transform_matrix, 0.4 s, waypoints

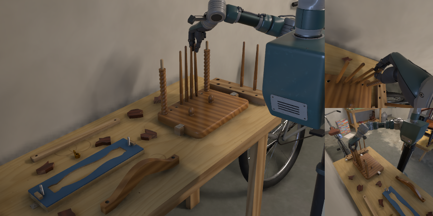R 620 -224 1060, 11 -4 -99, 95 -30 11, 0, tips 15 40 125, 24 56 126, 7 55 125, -10 41 58, -21 39 54. Base. Camera -337 947 1558, 63 -63 -46, -72 -69 -5
matrix: 0.300 0.948 0.105 0.620 0.954 -0.298 -0.035 -0.224 -0.002 0.111 -0.994 1.060; gripper: 0.000; thumb: 0.015 0.040 0.125; index: 0.024 0.056 0.126; middle: 0.007 0.055 0.125; ring: -0.010 0.041 0.058; little: -0.021 0.039 0.054
base: 0.000 0.000 0.000

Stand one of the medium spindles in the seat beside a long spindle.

matrix: 0.301 0.948 0.105 0.618 0.954 -0.299 -0.035 -0.227 -0.002 0.111 -0.994 1.049; thumb: 0.016 0.048 0.121; index: 0.023 0.052 0.124; middle: 0.006 0.051 0.123; ring: -0.010 0.041 0.059; little: -0.020 0.039 0.054
base: 0.000 0.000 0.001
